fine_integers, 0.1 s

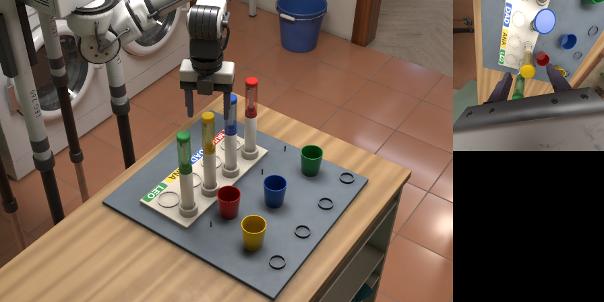R 642 -64 271, 1 0 -100, 87 49 0, 69. Base. Camera 1347 -955 1151, -45 61 -66, 81 59 -1
64233,-6371,27079,15818,27064,-28,6862,0,0,0

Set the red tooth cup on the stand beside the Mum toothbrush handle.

65504,-6815,30079,15891,27157,36,6862,-13,16,1
